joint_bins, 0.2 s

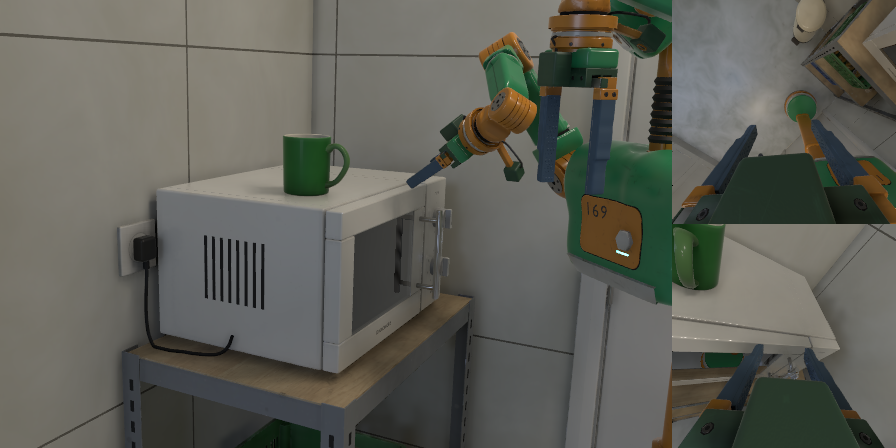R joints 154 22 -126 123 -71 115 -63, 303 -269 255, 19 -85 -50, -80 -43 42, 60. L joints 158 21 -137 62 147 -111 25, 336 183 310, 0 0 -100, 0 -100 0, 80. Torso joints 932. Camera 824 872 419, -30 -93 -20, -95 30 2

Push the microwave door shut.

142 104 120 102 120 129 114 190 129 128 128 129 128 128 129 255 128
